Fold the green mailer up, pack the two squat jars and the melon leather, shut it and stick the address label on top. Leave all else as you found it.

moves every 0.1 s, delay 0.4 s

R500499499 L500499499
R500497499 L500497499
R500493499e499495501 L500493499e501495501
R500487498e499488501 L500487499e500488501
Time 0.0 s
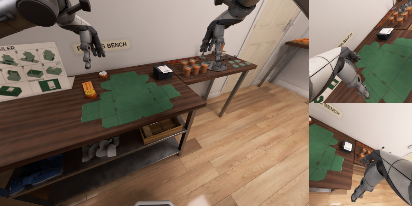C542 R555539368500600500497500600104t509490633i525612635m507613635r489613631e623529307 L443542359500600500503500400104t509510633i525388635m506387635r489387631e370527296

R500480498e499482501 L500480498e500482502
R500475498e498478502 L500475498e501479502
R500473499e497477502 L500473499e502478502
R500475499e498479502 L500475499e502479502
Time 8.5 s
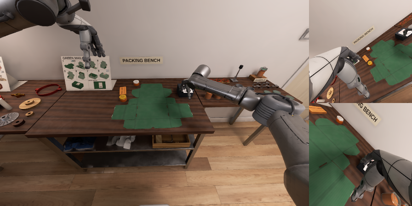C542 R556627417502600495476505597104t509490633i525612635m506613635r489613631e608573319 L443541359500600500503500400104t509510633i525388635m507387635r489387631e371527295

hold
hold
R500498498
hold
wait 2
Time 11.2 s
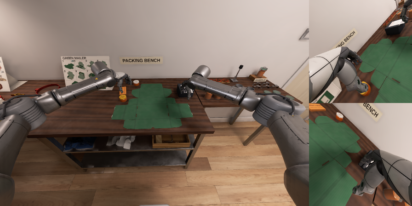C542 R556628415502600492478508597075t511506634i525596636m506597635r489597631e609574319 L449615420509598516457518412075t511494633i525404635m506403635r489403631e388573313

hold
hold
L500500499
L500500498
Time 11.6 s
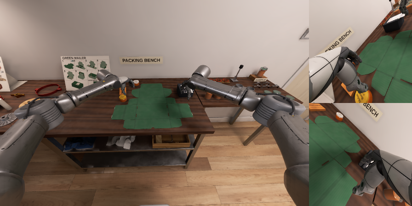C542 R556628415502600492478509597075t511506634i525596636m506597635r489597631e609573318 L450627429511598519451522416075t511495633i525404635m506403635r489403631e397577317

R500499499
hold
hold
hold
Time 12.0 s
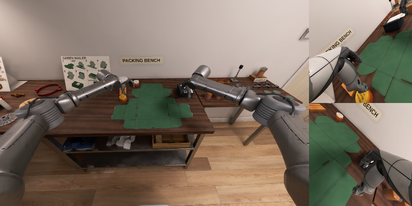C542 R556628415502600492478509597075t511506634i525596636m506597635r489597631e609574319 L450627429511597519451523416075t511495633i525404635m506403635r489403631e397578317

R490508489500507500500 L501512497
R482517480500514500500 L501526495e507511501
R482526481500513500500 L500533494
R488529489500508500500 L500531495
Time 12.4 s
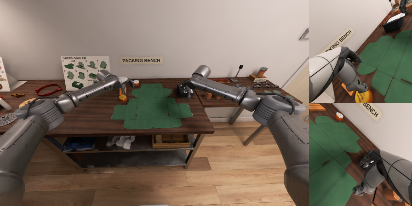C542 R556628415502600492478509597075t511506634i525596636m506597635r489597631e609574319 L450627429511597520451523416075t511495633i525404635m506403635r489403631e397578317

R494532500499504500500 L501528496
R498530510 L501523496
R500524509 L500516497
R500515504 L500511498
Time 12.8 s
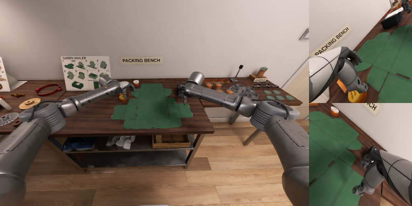C542 R550636410500600492493508599075t511506634i525596636m506597635r489597631e608579318 L450637428511597519451522416075t511495633i525404635m506403635r489403631e398582316

R500506500 L500505498
R500502499
hold
Lt500501501
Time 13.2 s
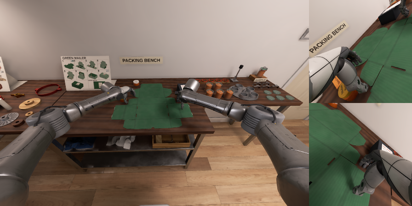C542 R549648412500600490496510599075t511506634i525596636m506597635r489598631e603586318 L450647427511597519451523416075t511495633i525404635m506403635r489403631e400587315

R500501498 L501502498
R500500494 L501501494t500502501
R500500489 L500501489
R501500480 L500501480
R501500472 L501501473t499504499
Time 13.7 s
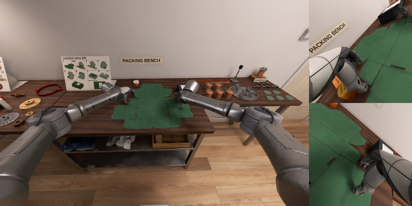C542 R549648413500600491496509600074t511506634i525596636m506596635r489598631e602587319 L450647428511597519451522416074t511494634i525404635m506403635r489403631e401588316

R501500467499501500500 L501501468500501499500t499505499
R501500465 L502501467
R502500463 L502501465
R502500461 L502501463500501500500t499504499
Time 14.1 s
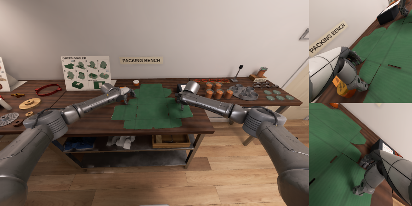C542 R549648409500600492496508600075t511506634i525597636m506598635r489598631e605588316 L450647424511598519451522416072t512492635i525404635m506403635r489403631e397589313

R502500460499501500500i500499499e518502484 L502501462
R501500460m500499501e517500485 L502501463
R501500463 L501501465
R501500466 L501501467500501499500t500502500
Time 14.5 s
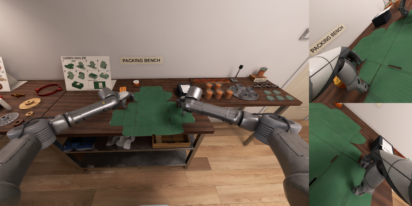C542 R550648395500600492497508600075t511506634i525597636m506597635r489597631e614590309 L451647411511597519450522416074t511494634i525404635m506403635r489403631e387594304

R501500470499501500500i500500501 L501501472t500502501e488502486
R500500476m500498500 L501501477e491501490
R501500486 L501501486e496502494
Rm501498499 Le500502498
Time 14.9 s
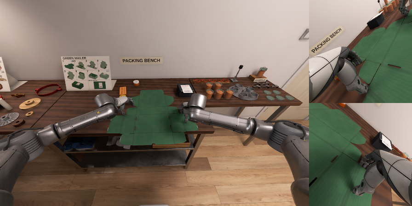C542 R550648379500600492498508600075t511506634i525596635m506597636r489597631e622591302 L452647396511597520449523417076t511495633i525404635m506403635r489403631e380598295

hold
hold
R497487499499497500500t500498500i500503500m500501500r500501500 L493488503499503500500
R495476498499493500500t499495500i500507500m500506500r500505500 L485478508499506501500
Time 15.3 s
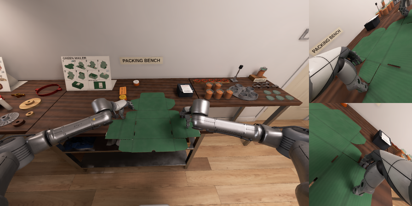C542 R551648370500600492499508600075t511506634i525596636m506597636r489597631e626592298 L452647387512597520449523417074t511494634i525404635m506403635r489403631e375599290

R492479493500488499500t499491500i500510500m499510500r500508500 L474481509499511501500t500500499
R490491486500484499500t498490500i500510500m499511500r500510500 L464494507498516502500t500498500
R489498483499482500500t498489499i500509499m499511500r500509500 L457501507497518502500e491453510
R489500483499481500500i500506499m500508500r500508500 L455502508497518503500e499467511
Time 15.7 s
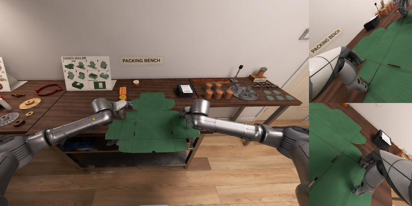C542 R551647370500600491497509600074t511505634i525596636m507596635r489598631e626591298 L451646388512598518447522418076t511496634i525404635m506403635r489403631e374596291

R488500483499481500500 L457502507497518503500e505486510
R488499483499481500500 L463502505498517502500e509500511
R488499483500481500500 L478500502499512501500
R489500483500481500500
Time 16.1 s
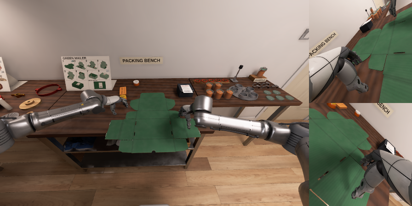C542 R547642365503600491476510597099t509494634i525609635m506608635r489608631e628586298 L438642391512598513431518430075t511495634i525404635m506403635r489403631e369577294

R489500482499482500500
R489499482499482500500
R489500483499481500500 L500500499
R489500483499481500500e498488507 L500500499
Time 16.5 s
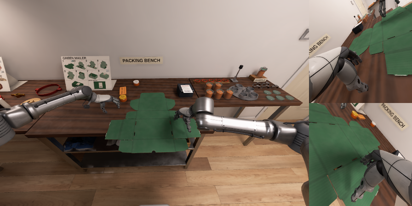C542 R542642358506599492450510586104t509490633i525612635m506613635r489613631e630583297 L423644393512599508416515447075t511495634i525404635m506403635r489403631e370574297

R488500483499482499500e497490508
R489499483499482499500
R489500482499481500500
R489499482500481500500
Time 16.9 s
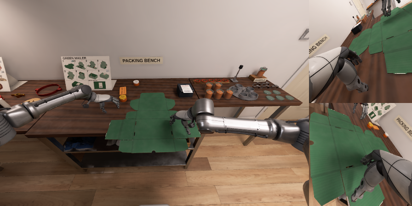C542 R537642351509599493428511569104t509490633i525612635m506613635r489613631e630580298 L422643393512599508416514448075t511495634i525404635m506403635r489403631e370574297

R488500482499481500500
R488500483499482500500
R489500483499482500500
R489499482499481499500
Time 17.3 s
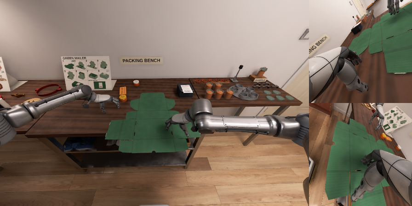C542 R532642344512599495412513546104t509490633i525612635m506613635r489613631e629577301 L422644393512599508416514448075t511495634i525404635m506403635r489403631e371574297

R489499482499481499500
R489499484499483500500
R493500489500489500500
R498500496500496500500
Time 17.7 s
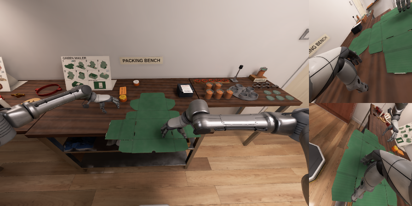C542 R527643336513599498402514517104t509490633i525612635m506613635r489613631e626574306 L422644393511599508416514448075t511495634i525404635m506403635r489403631e371574297

R501500499
hold
hold
hold
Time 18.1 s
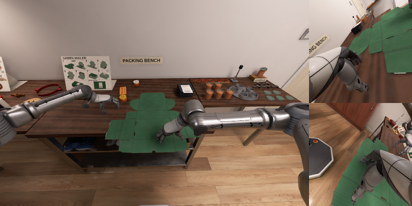C542 R523642331514599501401514497104t509490633i525612635m506613635r489613631e623573308 L422644393512599508416514448075t511495634i525404635m506403635r489403631e371574297

hold
L501498499
hold
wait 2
Lt501497500i500496500m500499500
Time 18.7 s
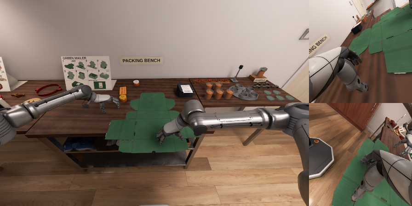C542 R523643331514599501401514497104t509490633i525612635m506613635r489613631e623573308 L422644393512599508416514448075t511495634i525404635m506403635r489403631e371574297

Lt504474502i501487498m500488501r500495500
Lt510443495i502465489m500466498r498483498
Lt515419479i503455478m499450489r496465492
Lt515425466i502463479m498451480r493449477
Lt510454472i502479485m498465478r494460478
Lt504482485i501490491r496478483
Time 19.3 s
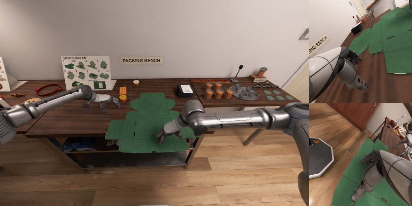C542 R523643331514599501401514497104t509490633i525612635m506613635r489613631e623573308 L422643393512599508416514448066t515471636i526389633m506390637r489397631e371574297

Lt502493493i501492492m500492491r498492492
Lt501496495
R500503499 L500502498t501496496r500498498
R500511499 L500508498
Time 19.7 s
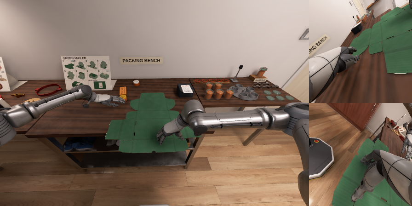C542 R523643331514599501401514497104t509490633i525612635m506613635r489613631e623573308 L422643393512599508416514448039t529401607i528351612m505339616r482348610e371574297

R500515499 L501515499
R501514499 L501518500
R501513499 L501519499
R500513498 L501517499500500500500
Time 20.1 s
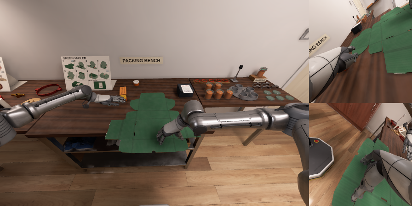C542 R523644331514599501401514497104t509490633i525612635m506613635r489613631e623573308 L422644393512599508416514448040t530396601i529345605m505335610r481343605e371574297

R500511498 L504514499500500499500
R501508499 L507510499501501499500
R501506499 L514507499501504498500
L521504499501507498500
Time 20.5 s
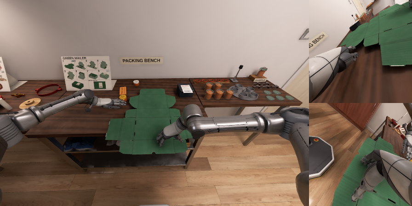C542 R523650331514599500401514497104t509490633i525612635m506613635r489613631e623577308 L423653393512599508416514448039t530395601i529345605m505335610r481343605e372579298

L528502500501509498500e517508512
L533501500502509497500e518508513
L534501500502509496500e520511513
L532501501502509495500e522513513
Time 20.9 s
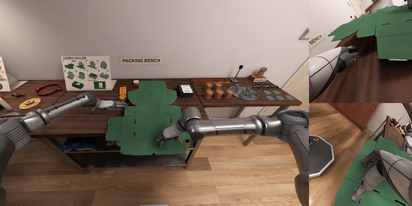C542 R523653331514599501401514497104t509490633i525612635m506613635r489614631e622580307 L427657393514599508414516451039t530395601i529345605m505335610r481343605e375583299

L527501501502509496500
L522500501501508497500
R500497500r499499500 L515499501501506498500i500499498
R500493499 L507498500
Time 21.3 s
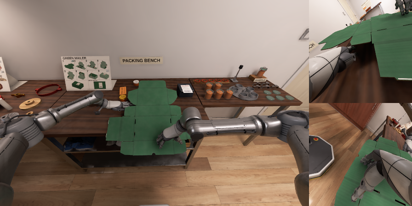C542 R523653331514599501401514497104t509490633i525612635m506613635r489614631e622580307 L440658394520598508409522464039t530395601i529345605m505335610r481343605e381587303

R501484503500500501500 Li500499499
R501473510500500502500 Li500501501m500499500
R503473523500500505500r500501500e502476505
R505483537500500508500 L500499499m500501502
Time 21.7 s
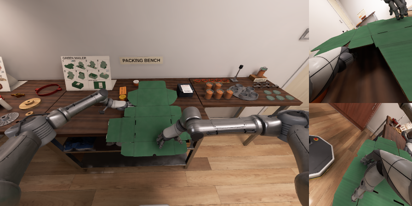C542 R523653331514599501401514497104t509490633i525612635m506613635r489613631e622579307 L448658395525597507407526474039t530395601i529345604m505335610r481343605e388590307

R506493547500501509500 Lm500501501
R505500549499500508500
R503505543500500506500
R501509531
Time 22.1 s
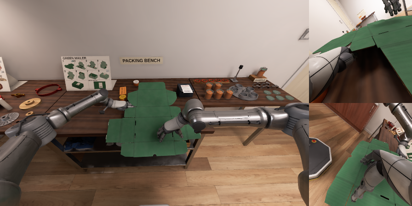C542 R524644338509600501400509497104t509490633i525612635m506613635r488613631e623573308 L448658395525597507407526474039t530395601i529345605m505334610r481343605e389590307

R500512517
R500513506
R501514500
R501517499
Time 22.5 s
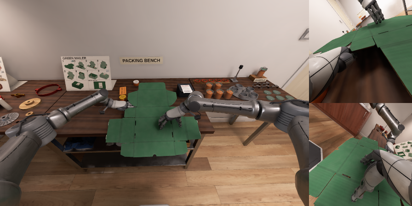C542 R525645357498600499400498497104t509490633i525612635m506613635r488614631e620572311 L449659395525597507407526474039t530395601i529345605m505335611r481343605e389590307

R501517498m497500501 Li500498498
R501514498m497500502 Li500497497
Li500496496
hold
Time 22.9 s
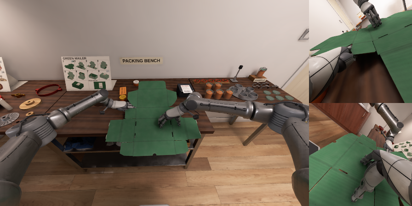C542 R525648361497600501400497497104t509489633i525612635m508613634r488614631e618575313 L448659395524597507407526473038t530395601i529347607m505335610r481343605e389591308

Rm498501502 Lt500501501i500498498
Rt500503501m498501502 Li499501500
hold
Rm498502502 L501496499501502497500t500500499
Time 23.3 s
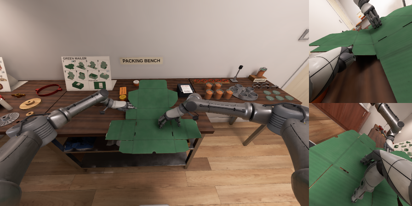C542 R525650362496600501400497497104t509488633i525612635m507612634r488614631e618576313 L448659395524597507407525474039t530395601i529346606m505335610r481343605e389591308

Rm498502502 L502494498502504493500t500499499i500495493
Rt500503501 L502489500502505491500i501494492
L503483503501506490500i501493491
L502476503501506492500i500493492
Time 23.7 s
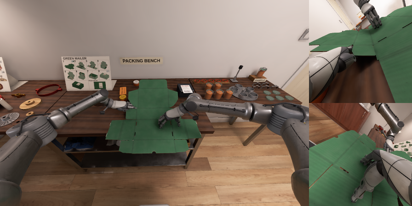C542 R525649362496600501400496497104t509489633i525612635m506612635r488614631e618576313 L448659395525597507407526474038t530396602i528349609m505335610r481343605e389591308

Rt500503501m500503502 L501472499500507496500
L499469494499507501500i500495494
Rm500503501 L499469489499507505500e489478503
Rt500504501 L498472484499507507500
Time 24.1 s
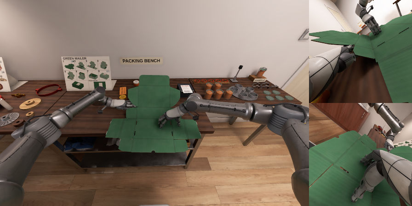C542 R525649362495600501400496497104t509489633i525612635m505612635r488614631e618576312 L450654396537593508409537482039t530395601i529346605m505335610r481343605e391593309

Rm500503501 L498475481499507508500i502499498
Rm500503501 L498480478499506509500i502499499
L498484477500503509500i503499499
Rm501504500 L499489478500501508500i503500500
